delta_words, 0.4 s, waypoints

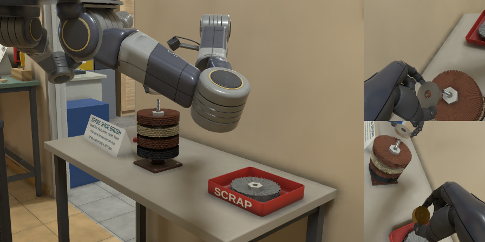R 74 222 1111, 0 100 0, 8 0 100, 19, tips 15 23 124, 15 69 125, 7 45 62, -10 43 56, -22 42 51. L -77 217 1342, 0 100 1, -96 0 -27, 31, tips 15 -15 124, 15 -77 125, 6 -45 63, -10 -43 56, -22 -42 51. Base. Camera 473, 0 23 97, 100 -2 0

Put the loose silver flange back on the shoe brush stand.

R right 1 tipaway 0 close 15t499513497i502487497m500499501r500500500l501500500 L right 7 down 4 near 26 tipnear 1 close 15t501486498i501514498m500500500r500500500l500500500 B500500500
